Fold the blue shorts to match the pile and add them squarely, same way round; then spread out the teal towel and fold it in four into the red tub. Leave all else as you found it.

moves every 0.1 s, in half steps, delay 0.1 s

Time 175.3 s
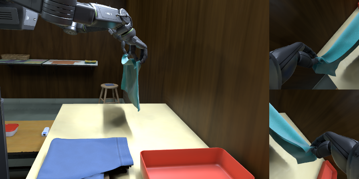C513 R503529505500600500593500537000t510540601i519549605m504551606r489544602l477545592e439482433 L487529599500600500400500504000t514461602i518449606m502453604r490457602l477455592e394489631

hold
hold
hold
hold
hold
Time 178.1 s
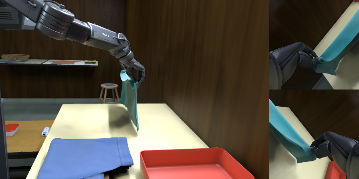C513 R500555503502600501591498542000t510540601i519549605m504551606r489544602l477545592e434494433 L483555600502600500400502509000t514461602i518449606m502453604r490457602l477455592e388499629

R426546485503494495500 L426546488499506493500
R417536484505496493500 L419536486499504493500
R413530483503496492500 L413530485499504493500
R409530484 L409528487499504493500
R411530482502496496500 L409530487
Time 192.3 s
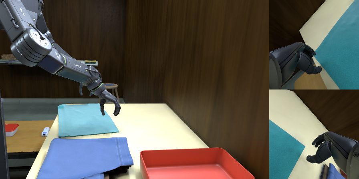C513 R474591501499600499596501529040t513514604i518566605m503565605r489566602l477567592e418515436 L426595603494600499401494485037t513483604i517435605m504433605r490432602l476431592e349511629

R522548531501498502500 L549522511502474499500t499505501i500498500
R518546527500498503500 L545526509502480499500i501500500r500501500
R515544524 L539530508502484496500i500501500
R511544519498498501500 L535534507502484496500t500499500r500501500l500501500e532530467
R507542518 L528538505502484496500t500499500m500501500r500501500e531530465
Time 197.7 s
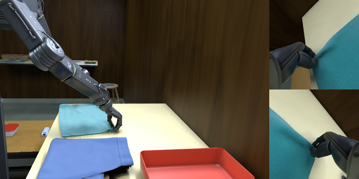C513 R477611508491599497594510532000t517540601i517551606m502544603r489542602l477544592e420520455 L438611606490599496408490463000t514461601i516448605m504450605r489454602l477452592e361522616

Lm500511495
hold
Rm502492496r500499500l500499500 Li500522490
Ri499473487 Ll500501500
R500500497t502529480 L503498497r500501500
R500494494500500497500 L507492496500502497500
R502490490502500496500 L513486494502504496500
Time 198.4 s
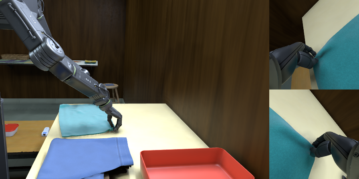C513 R477611508491600497594510532000t517540601i518551606m504544604r489541602l477543592e420520455 L439611606490599496408490463000t516461601i520449605m502451605r489454602l477453592e361523616

R504486486502502493500 L518484493502506493500
R504486480503506495500 L525486489502506493500
R506488476503508495500 L529488485502508493500
R506492471502510496500e499496480 L537492481502508496500
R510494465502510496500e499494480 L544494478502510496500
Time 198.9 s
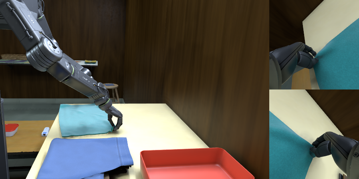C513 R479609505494600498596506528000t517541601i518551606m504544604r489541602l477543592e419520451 L444609604494600498406494467000t516461601i520449605m502451605r489455602l477453592e363523615

R511496464500510494500e499496480 L550496475502512496500
R513496463502510496500e496498483 L551496474502512496500
R513498463500510494500e497498487 L553496475502512496500
R515498466502512496500e495498491 L554496477502510496500
R516498467500512494500 L554498477500510494500
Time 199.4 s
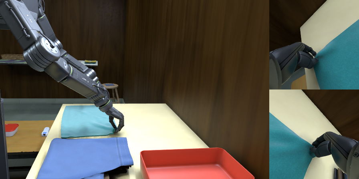C513 R481608498497600499598503522000t517541601i518551606m504544604r489541602l477543592e418520447 L454608599496600499403496475000t516461601i520449605m502451605r489455602l477453592e371524611

R519498470500510494500 L555496478502510493500
R522500473500508494500 L555496481502510493500
R526500478502508496500 L553498485502508496500
R528498484 L549498489500506497500
R529498491500506497500 L547498493
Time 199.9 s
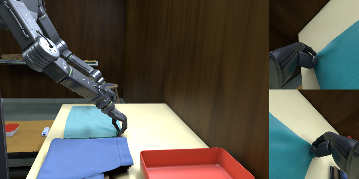C513 R486608493500600500599500516000t517541601i518551606m504544604r489541602l477543592e419520447 L466608596500600500402500480000t516461601i520449605m502451605r489455602l477453592e381524606

R530498495 L544496496502504499500
R530498498499504498500 L541498499
R531498499 L538498501
R533498501500502500500 L538498501500502500500
R525498502 L531496502
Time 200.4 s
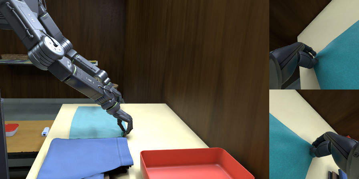C513 R493608492500600500599500514000t517541601i518551606m504544604r489541602l477543592e422519453 L474608596500600500402500482000t516461601i520449605m502451605r489455602l477453592e390522602

R517496501 L520498501
R506498500
hold
hold
hold
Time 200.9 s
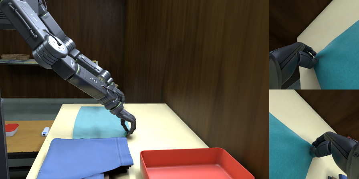C513 R495608492500600500599500513000t517541601i518551606m504544604r489541602l477543592e423518455 L477608596500600500401500483000t516461601i520449605m502451605r489455602l477453592e393521600

hold
R492486499500500494500 L492484497500500494500
R485472498501500489500 L485472498501500489500
R476460494502500485500 L476460497503500482500
R468454493503500482500 L468454496504500480500t502471480e435512538
R465452493504500480500 L464452495503500479500
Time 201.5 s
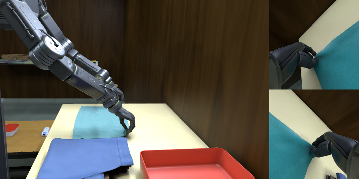C513 R493604492506600500599494514000t517541601i518551606m504544604r489541602l477543592e419519447 L475604596506600501402506483000t516461601i520449605m502451605r489455602l477453592e385523605

R462450493504500478500e462502438 L461450494503500479500
R457450493504500478500 L457450493503500479500
R451450492503500476500 L452448494504500478500
R445450492503500476500m500491495 L445450492503500476500
R441450490505500475500 L441450490505500475500
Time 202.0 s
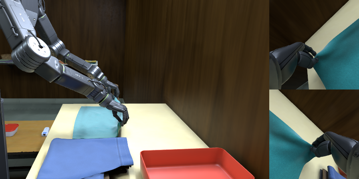C513 R486595491520598502597480513000t517541601i518551606m504544604r489541602l477543592e410520435 L468595595519598504403520483000t517461601i520448605m502451605r489455602l477453592e369525610

R438454490505500475500l500499500 L438456490503500473500t502471480
R434462488505500475500 L436460490505500472500
R433470490503500473500m502492496r500499500 L434470488505500472500e406512481
R431478488503500473500 L431478488506500473500
R433486490503500473500e445506476 L431486488505500475500
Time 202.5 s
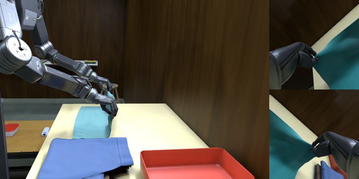C513 R475587489536593505592463513000t517541601i518551607m503543604r489541602l477542592e398521426 L456587593536593506408537484000t517461601i520448605m502451605r489455602l477453592e351527608

R433494490505500475500e449504481 L433492490505500475500
R431506488505500475500 L433504490505500475500
R430520489503500476500 L433518490505498475500e411524376
R434534491503500479500 L433536490504498480500e429518384
R440542492503500482500 L436548490504498486500
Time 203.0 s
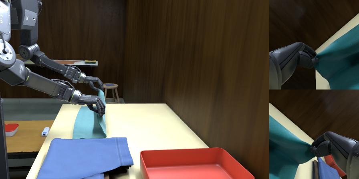C513 R462587486551585507585448512000t517541601i518551607m504543604r489540602l477542592e389522424 L445586591552585509416553485000t517461601i520448605m502451605r489455602l477453592e334531592

R448544492502500485500 L444552490504500489500
R458542494502500487500 L455546491501502489500
R466540498502500490500 L464540495501502489500
R472538498501500492500 L470536497499502490500
R476536497 L475534495
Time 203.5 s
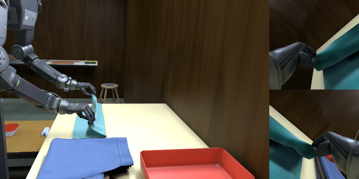C513 R454595485559580508579440511000t517541601i518552607m504543604r489540602l477542592e384525428 L435595589558580510421559486000t517460601i520448605m502451605r489455602l477453592e333529595

R480532496 L483532496502500496500
R487522498 L489524496
hold
L497506500
hold
